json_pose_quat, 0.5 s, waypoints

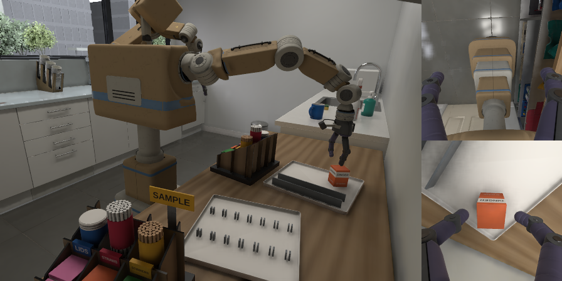R 211 -753 953, 0 0 -100, 85 52 0, 61, tips 0 -39 146, 0 39 146. L 349 -5 1112, 0 0 -100, 0 -100 0, 126, tips 0 75 146, 0 -74 147. Base. Camera -792 -809 1309, 81 49 -32, 52 -85 3
{"right": {"position": [0.211, -0.753, 0.953], "rotation": [0.001, 0.489, 0.872, 0.001], "gripper": 0.061, "thumb": [0.000, -0.039, 0.146], "index": [0.000, 0.039, 0.146]}, "left": {"position": [0.349, -0.005, 1.112], "rotation": [0.001, -1.000, 0.000, 0.001], "gripper": 0.126, "thumb": [0.000, 0.075, 0.146], "index": [0.000, -0.074, 0.147]}, "base": [0.000, 0.000, 0.000]}

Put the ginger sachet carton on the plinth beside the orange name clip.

{"right": {"position": [0.212, -0.754, 0.918], "rotation": [0.002, 0.489, 0.872, 0.002], "thumb": [0.000, -0.040, 0.146]}}
